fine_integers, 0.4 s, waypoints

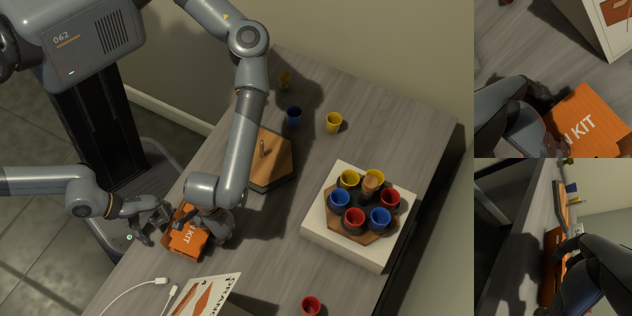R 464 -99 37, 61 8 -79, 0 100 10, 45, tips 16 5 121, 27 88 122, 6 44 75, -13 41 67. L 532 -14 34, -50 -16 -85, -76 -38 52, 50, tips 17 -14 124, 27 -80 125, 6 -80 124, -16 -80 121. Camera 1038 -282 1307, -41 31 -86, 62 78 -2
46363,-9936,3655,381,24893,1193,4472,1647,453,12147,2736,8770,12227,560,4380,7496,-1313,4051,6667,53207,-1351,3401,22537,-14350,-4918,4984,1675,-1382,12357,2657,-8014,12493,560,-8017,12441,-1556,-8018,12098

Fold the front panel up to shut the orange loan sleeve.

46982,-9656,3701,406,24896,1190,4541,1656,468,12143,2742,8849,12199,560,4381,7507,-1319,4050,6677,53178,-1383,3357,22536,-14352,-4920,4823,1702,-1440,12354,2657,-7912,12393,560,-8032,12441,-1573,-8048,12096
